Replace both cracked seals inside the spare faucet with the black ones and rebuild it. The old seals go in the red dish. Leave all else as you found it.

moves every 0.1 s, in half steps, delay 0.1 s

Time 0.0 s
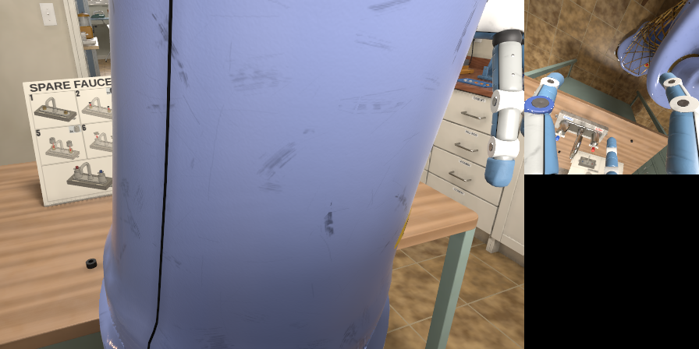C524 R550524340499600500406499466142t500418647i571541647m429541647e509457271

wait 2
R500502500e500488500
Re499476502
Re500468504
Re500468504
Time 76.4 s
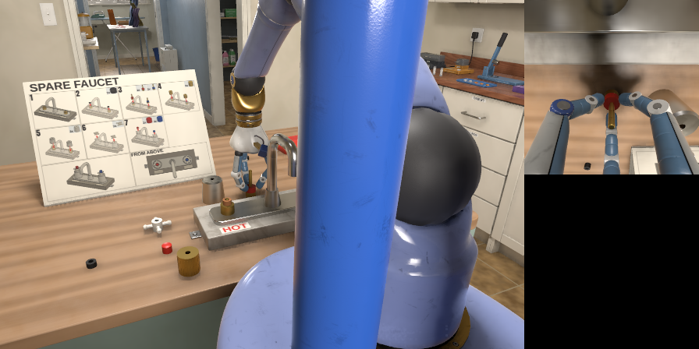C524 R494595468500600500401500514027t500478646i519510646m481511646e520484406

R501438498
R500440496
R495448484
R491458466
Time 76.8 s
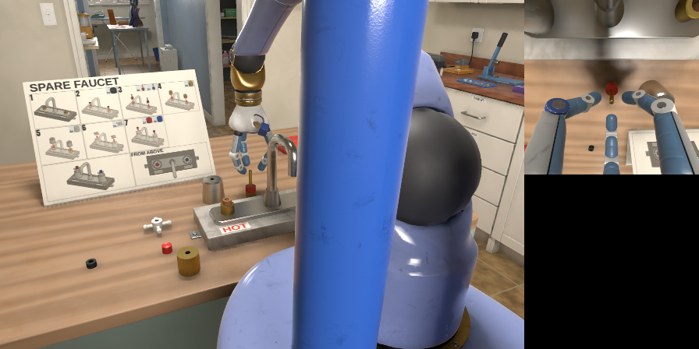C524 R494582467500600501401500514036t500474646i523513647m477513647e521477401

R484466441
R478474422
R475484407
R473494402
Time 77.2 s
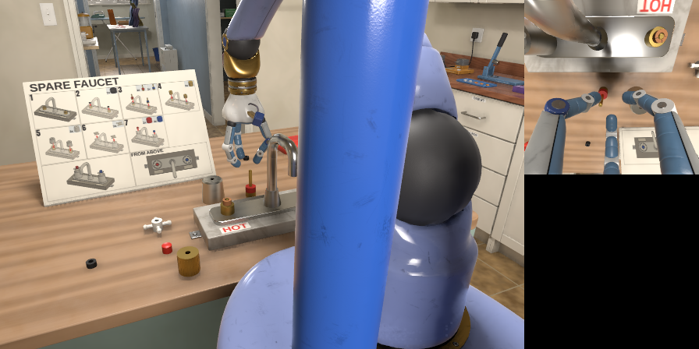C524 R490576454500600501401500514036t500474646i523513647m477513647e520467391

R476502408
R478508418497500501500
R482514436
R487520452
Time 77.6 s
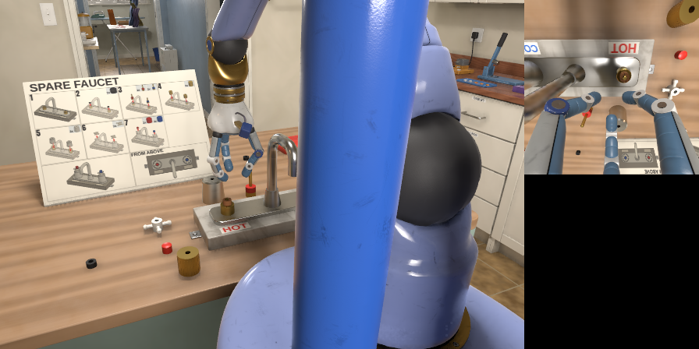C524 R485577435500600501401500514036t500474646i523513647m477513647e519461382

R492518473
R498514487
R500508496
hold
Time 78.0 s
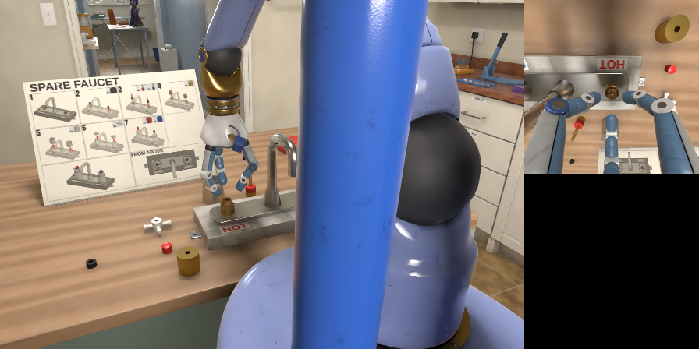C524 R484580430500600500401500514036t500474646i523513647m477513647e518461382

R500500500
hold
hold
R500510500t500504500i496498500m504498500
R500520500
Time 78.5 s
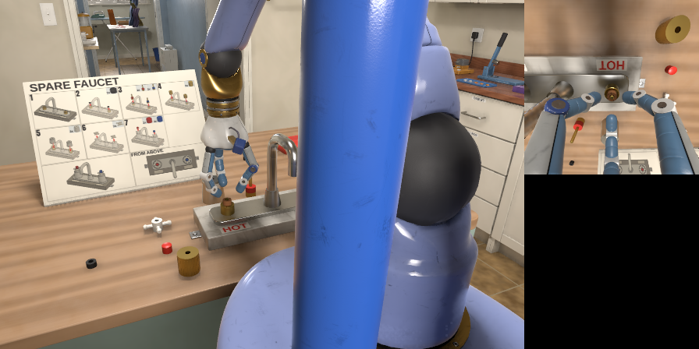C524 R484581430500600500401500514035t500474646i523513647m478513647e518461382

R500528500t500504500i496498500
R502528501t500503499i496498498m504497498
R502522501t500501500i499500500m501499500
R500514500t500502500i497498499m503498499
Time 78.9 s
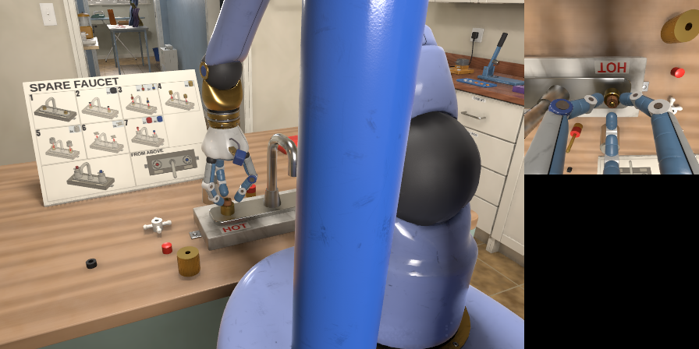C524 R484587430500600500401500514026t500479646i518510646m482510646e516464385

Rt500505499i493496498m507497498
Rt500499500i501500500m499501500
Rt500498501i502501501
Rm496502502
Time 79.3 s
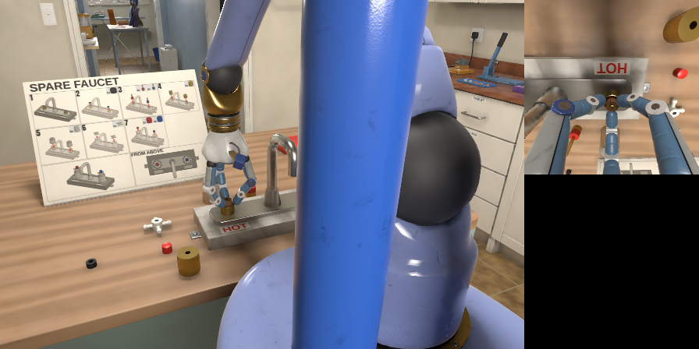C524 R484587430500600500401500514023t500480646i517509645m483510645e516464386

Rt500501501i499500501m501500501
Rt500505500i497498501m503498501
Rt500506500i496498500m504497500
Rt500506500i496497500m504497500
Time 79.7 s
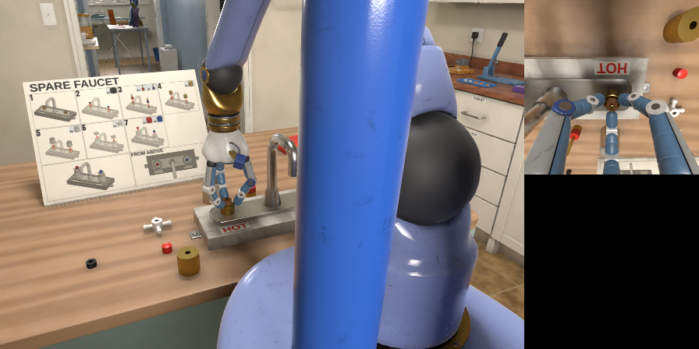C524 R484587430500600500401500514020t500483647i516509647m484509647e516464386

Rt500505500i495497500m505497500
Rt500505500m505497500
Rt500503498i497498498m504498498
Rt500504497i494497496m506497496
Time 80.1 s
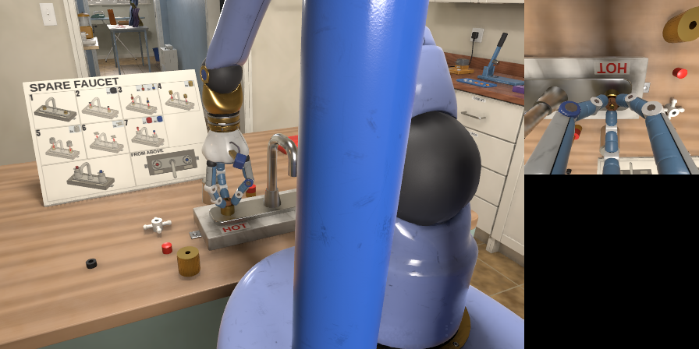C524 R484587430500600500401500514015t500486648i514508648m486508648e516464385

hold
hold
Rt500502499i496498498m504497498
hold
hold
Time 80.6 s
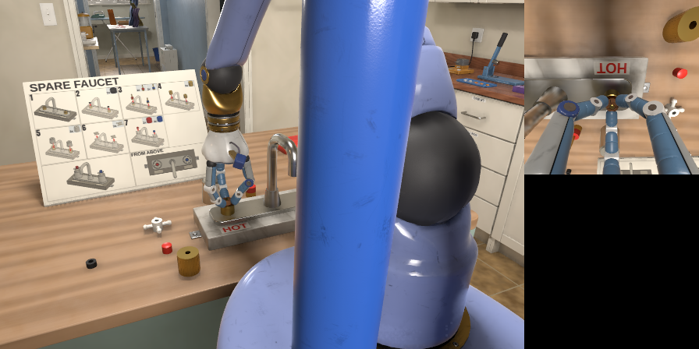C524 R484587430500600500401500514014t500486646i513508646m486508647e516464386

R500492500
R500480500
R500470500
R501462503
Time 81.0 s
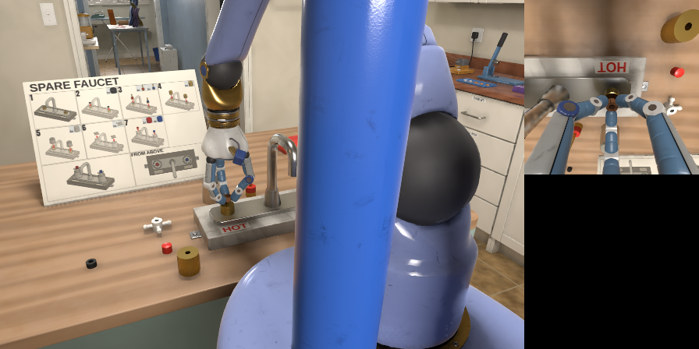C524 R484584430500600500401500514014t500486646i513508646m486508647e517462384

R500458518
R499456536
R509452555
R526448566
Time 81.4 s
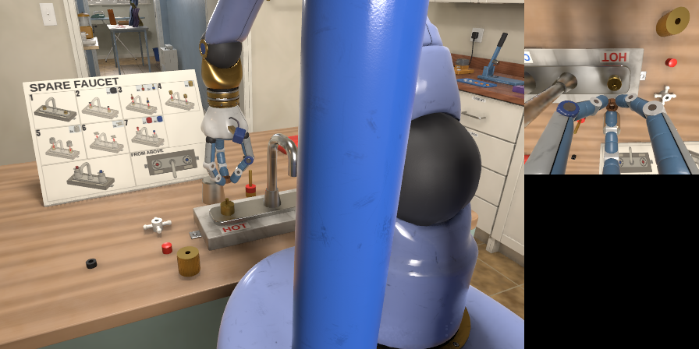C524 R484574437500600500401500514014t500486646i513508646m486508647e519461383

R549450569
R565454569
R578460562i495498498m505498498
R585468557t500503499m506498497
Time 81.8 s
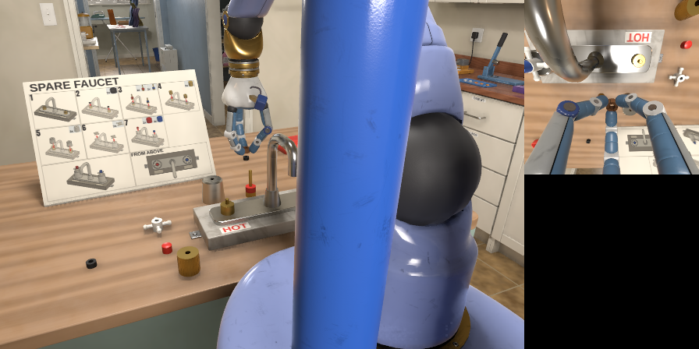C524 R497564451500600500401500514014t500486646i513508646m486508647e526462386

R590474552i496498498m505498498
R595478548
R598480541
R602484534
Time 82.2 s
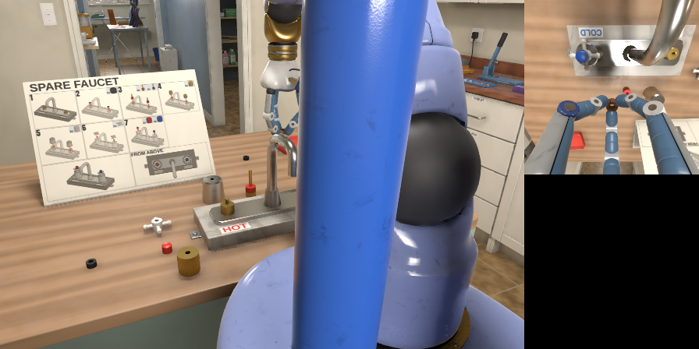C524 R517559461499600500401499514014t500486646i514507646m487508647e534463389

R604492521
R604498512
R594504498
R578508485
